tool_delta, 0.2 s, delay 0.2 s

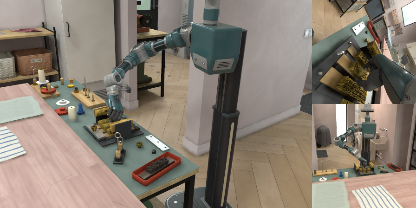R -203 683 1329, -32 92 -21, 57 1 -82, 17, tips 16 25 124, 15 68 125, 7 45 63, -10 43 56, -22 41 51. Camera 728, 1 40 92, 100 -2 0

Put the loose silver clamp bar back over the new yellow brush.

R494501483500500503511t500492500i500508500m500499505r500499503l500498504
